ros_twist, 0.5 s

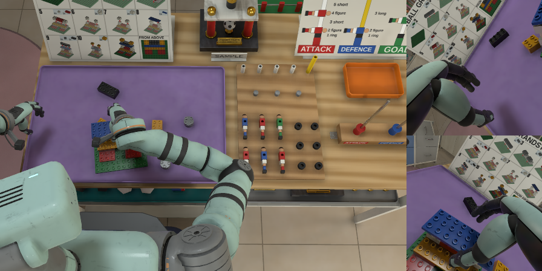R 423 23 926, -5 33 -94, 99 16 0, 68, tips 13 -1 104, 20 80 105, 5 79 105. L 431 250 923, 0 0 -100, -96 29 0, 43, tips 12 -11 104, 20 -67 105, 5 -67 105. Base. Camera 19 -237 1949, 35 0 -94, 1 -100 0

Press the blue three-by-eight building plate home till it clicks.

right_twist: {linear: {x: -0.018, y: 0.000, z: 0.001}, angular: {x: -0.24, y: 0.03, z: 0.02}}
right_gripper: {position: 0.064}
right_thumb: {thumb_x: 0.000, thumb_y: 0.001, thumb_z: 0.000}
right_index: {index_x: 0.000, index_y: 0.000, index_z: 0.000}
right_middle: {middle_x: 0.000, middle_y: 0.000, middle_z: 0.000}
left_twist: {linear: {x: 0.000, y: 0.000, z: 0.000}, angular: {x: 0.00, y: 0.00, z: 0.00}}
left_gripper: {position: 0.044}
left_thumb: {thumb_x: 0.000, thumb_y: 0.000, thumb_z: 0.000}
left_index: {index_x: 0.000, index_y: 0.000, index_z: 0.000}
left_middle: {middle_x: 0.000, middle_y: 0.000, middle_z: 0.000}
cmd_vel: {linear: {x: 0.000, y: 0.000}, angular: {z: 0.000}}
